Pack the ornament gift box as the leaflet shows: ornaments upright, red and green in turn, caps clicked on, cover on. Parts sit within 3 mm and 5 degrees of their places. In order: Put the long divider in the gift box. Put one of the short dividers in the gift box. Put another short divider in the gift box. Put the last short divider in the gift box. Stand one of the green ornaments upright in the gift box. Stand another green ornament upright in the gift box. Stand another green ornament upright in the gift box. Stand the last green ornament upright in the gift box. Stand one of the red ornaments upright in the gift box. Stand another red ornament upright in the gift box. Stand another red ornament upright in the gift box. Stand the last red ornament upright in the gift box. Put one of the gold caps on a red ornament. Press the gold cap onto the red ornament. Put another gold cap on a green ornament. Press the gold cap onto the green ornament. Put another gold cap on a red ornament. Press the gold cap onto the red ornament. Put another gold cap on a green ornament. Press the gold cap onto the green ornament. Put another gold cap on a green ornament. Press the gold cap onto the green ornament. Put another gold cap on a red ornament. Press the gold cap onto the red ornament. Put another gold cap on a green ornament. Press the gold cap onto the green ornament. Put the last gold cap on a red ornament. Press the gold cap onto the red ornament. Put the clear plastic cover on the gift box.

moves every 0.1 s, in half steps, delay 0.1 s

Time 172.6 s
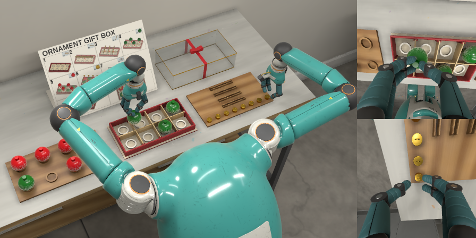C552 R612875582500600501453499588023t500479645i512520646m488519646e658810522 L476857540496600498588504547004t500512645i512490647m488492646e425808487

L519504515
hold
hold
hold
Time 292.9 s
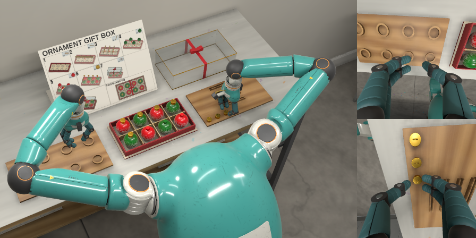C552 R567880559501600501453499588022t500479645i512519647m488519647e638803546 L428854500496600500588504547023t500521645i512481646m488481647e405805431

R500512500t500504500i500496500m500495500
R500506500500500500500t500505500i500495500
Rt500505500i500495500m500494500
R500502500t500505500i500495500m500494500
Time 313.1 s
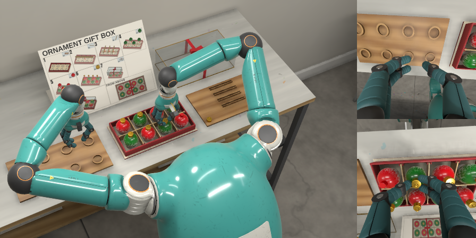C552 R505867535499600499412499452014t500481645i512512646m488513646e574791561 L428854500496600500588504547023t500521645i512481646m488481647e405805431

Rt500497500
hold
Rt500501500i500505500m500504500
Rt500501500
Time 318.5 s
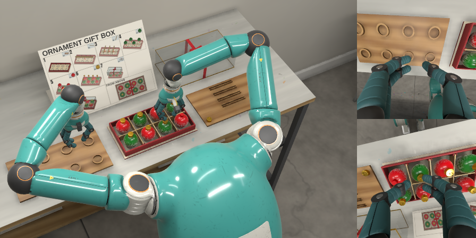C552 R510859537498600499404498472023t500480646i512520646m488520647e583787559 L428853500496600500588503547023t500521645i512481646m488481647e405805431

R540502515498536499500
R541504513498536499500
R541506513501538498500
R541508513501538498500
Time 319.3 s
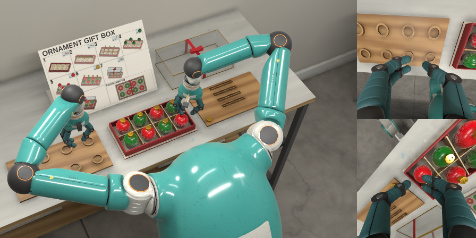C552 R528862543498600500404498527023t500480646i512519646m488520647e602787558 L428854500496600500588503547023t500521645i512481646m488481647e405805431

R541514513500536500500
R539514512499538497500
R538514514499538497500
R538516514500536500500
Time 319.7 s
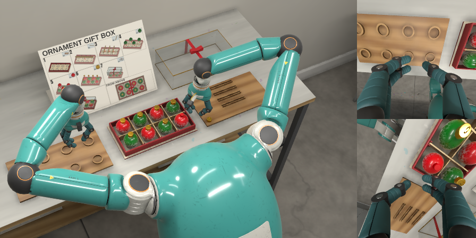C552 R537865545499600500415499553023t500480646i512519646m488520647e610790557 L428854500496600500588503547023t500521645i512481646m488481647e405805431

R539518512500536500500e538508489
R536520513500536500500e532506487
R535522512500536500500
R531528510501536498500
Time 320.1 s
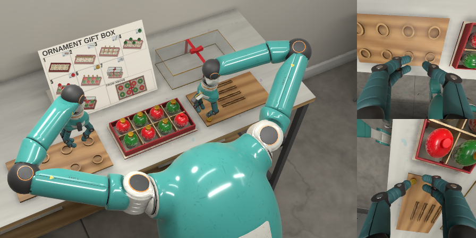C552 R544868548499600501430499572023t500480646i512519646m488520647e617791555 L428854500496600500588504547023t500521645i512481646m488481647e405805431

R525530509501534498500
R515526506500526500500
R508518502500518500500
R502510501
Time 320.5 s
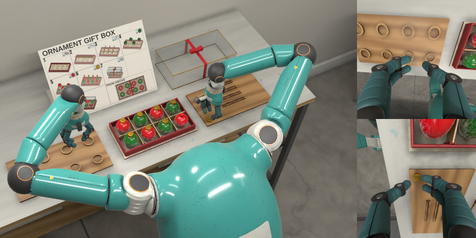C552 R549874550500600501449499586023t500480646i512519646m488520647e621794554 L428854500496600500588504547023t500521645i512481646m488481647e405805431

hold
hold
hold
R500510500
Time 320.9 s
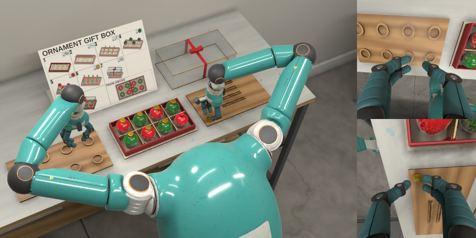C552 R549875550500600501453499588023t500480646i512519646m488520647e621795554 L428854500496600500588504547023t500521645i512481646m488481647e405805431

R498520499
R500526500
R500526500
R500518500
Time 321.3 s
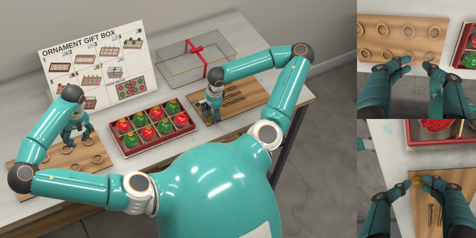C552 R549880550500600501452499588023t500480646i512519646m488520647e620796556 L428854500496600500588504547023t500521645i512481646m488481647e405805431

R501512498t500504500i500496500m500496500
R500506500t500505500m500495500
R500504500t500505500i500496500m500495500
Ri500496500m500495500
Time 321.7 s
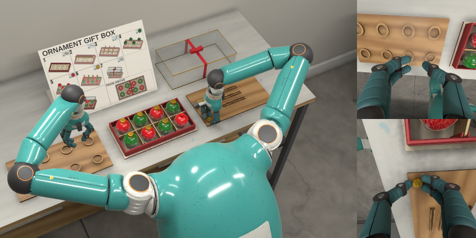C552 R549882550500600501452499588016t500483646i512516646m488516647e619797556 L428854500496600500588504547023t500521645i512481646m488481647e405805431

Rt500500499i500496500m500495500
Ri500495500m500495500
Rt500503499i500499500m500499500
Rt500507498i500499499m500498499
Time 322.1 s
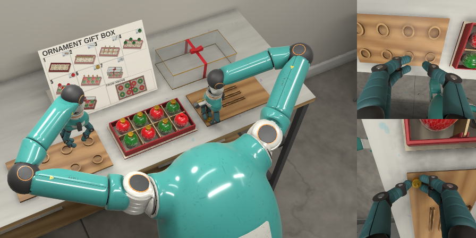C552 R549882550500600502452498588015t500482646i512513647m488513647e619797556 L428854500496600500588504547023t500521645i512481646m488481647e405805431

Rt500511497i500497498m500496498
Rt500513495i500494497m500493497
Rt500511496
Ri500494498
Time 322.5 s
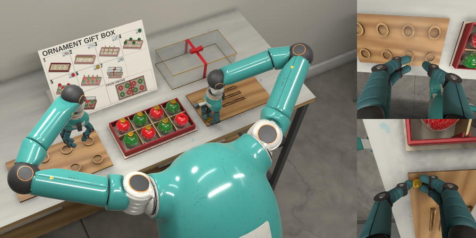C552 R549882549500600501452499588012t500484645i512513646m488513646e619797556 L428854500496600500588504547023t500521645i512481646m488481647e405805431

hold
R499500502
R499488502500496500500
R497476501500488500500
R496472500500476500500
R492472498500468500500
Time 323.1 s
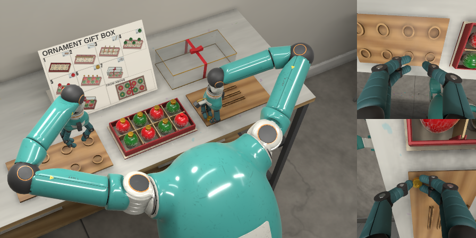C552 R549879550500600501447499585011t500485645i512514646m488513646e620796555 L428854500496600500588504547023t500521645i512481646m488481647e405805431

R488472498500464500500e493484496
R483472498500462500500
R480474496500460500500
R477478497500460500500
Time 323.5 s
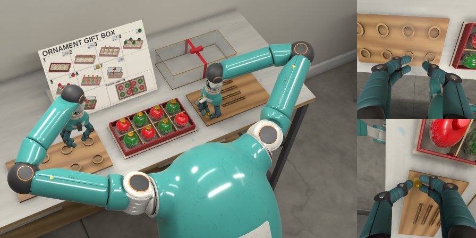C552 R546873549499600501426499567011t500485645i512514646m488513646e618793555 L428854500496600500588504547023t500521645i512481646m488481647e405805431

R474480497500462500500
R474480497500462500500
R475482496500460500500
R472484497500460500500
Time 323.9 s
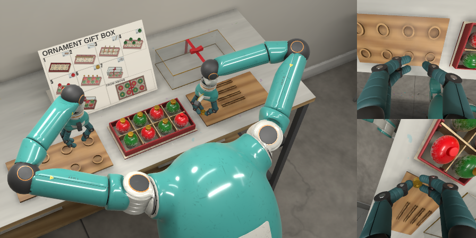C552 R540868549499600501409499542011t500485645i512514646m488513646e613792556 L428854500496600500588504547023t500521645i512481646m488481647e405805431

R472486497500462500500e475488505
R472484497500462500500e471486503
R471484496500462500500
R471486496500462500500
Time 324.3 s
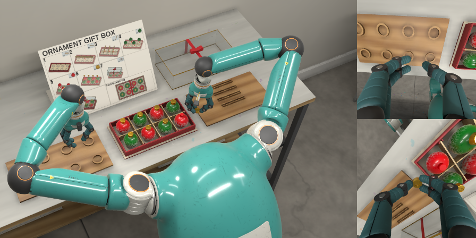C552 R534865548499600500401499514011t500485645i512514646m488513646e607789558 L428854500496600500588504547023t500521645i512481646m488481647e405805431

R471488496500462500500
R471488496500460500500
R471488496500460500500
R470488497500462500500
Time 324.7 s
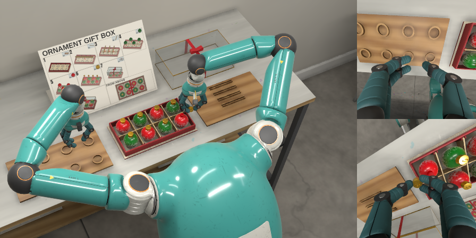C552 R528862547499600500401499484011t500485645i512514646m488513646e601789559 L428854500496600500588504547023t500521645i512481646m488481647e405805431

R470488497500462500500e471494503
R472490497500464500500e472494501
R480492496500472500500
R486494497500482500500
